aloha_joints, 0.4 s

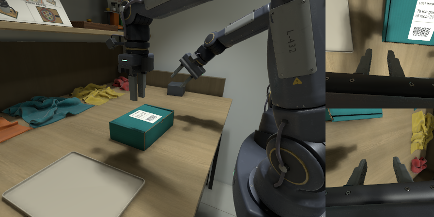R joints -84 42 -93 117 56 28 -134, 498 -165 192, 67 2 -75, 75 2 67, 50. L joints -37 27 -30 82 -7 77 12, 483 163 204, 0 0 -100, 2 -100 0, 30. Torso joints 451. Base. Camera 173 576 363, 44 -82 -36, -87 -49 4
[-0.640, 0.465, -0.522, 1.440, -0.125, 1.347, 0.213, 0.27, -1.469, 0.737, -1.629, 2.045, 0.978, 0.488, -2.341, 0.46, 0.451, 0.000, 0.000, 0.000]

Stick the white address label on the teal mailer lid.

done
